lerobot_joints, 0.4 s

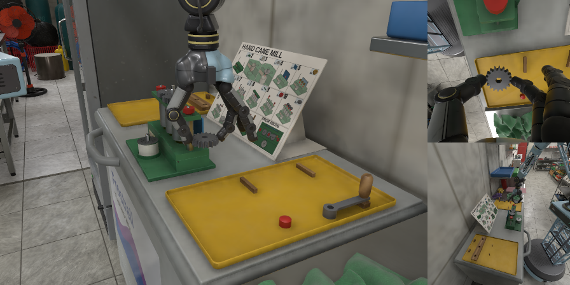R joints 46 31 -5 121 5 28 -25, 412 -424 1012, 0 0 -100, 86 -51 0, 52, tips 0 -39 175, 30 96 176, 0 36 178, -30 97 175. Torso joints 630. Base. Camera -67 -924 1286, 65 65 -39, 70 -71 0
{"j1.pos": 46.3, "j2.pos": 31.3, "j3.pos": -4.7, "j4.pos": 120.7, "j5.pos": 5.3, "j6.pos": 28.2, "j7.pos": -24.5, "grip.pos": 34, "thumb_x.pos": 0.0, "thumb_y.pos": -38.7, "thumb_z.pos": 175.4, "index_x.pos": 30.3, "index_y.pos": 96.4, "index_z.pos": 175.6, "middle_x.pos": 0.0, "middle_y.pos": 36.1, "middle_z.pos": 177.7, "ring_x.pos": -30.3, "ring_y.pos": 96.9, "ring_z.pos": 175.4, "t1.pos": 629.8, "forward.pos": 0.0, "left.pos": 0.0, "turn_left.pos": 0.0}

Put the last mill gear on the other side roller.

{"j1.pos": 38.7, "j2.pos": 22.0, "j3.pos": -4.7, "j4.pos": 123.3, "j5.pos": 3.2, "j6.pos": 35.3, "j7.pos": -19.2, "grip.pos": 24, "thumb_x.pos": 0.0, "thumb_y.pos": -25.3, "thumb_z.pos": 172.5, "index_x.pos": 30.3, "index_y.pos": 94.9, "index_z.pos": 175.9, "middle_x.pos": 0.0, "middle_y.pos": 15.5, "middle_z.pos": 172.6, "ring_x.pos": -30.3, "ring_y.pos": 96.0, "ring_z.pos": 176.0, "t1.pos": 629.8, "forward.pos": 0.0, "left.pos": 0.0, "turn_left.pos": 0.0}
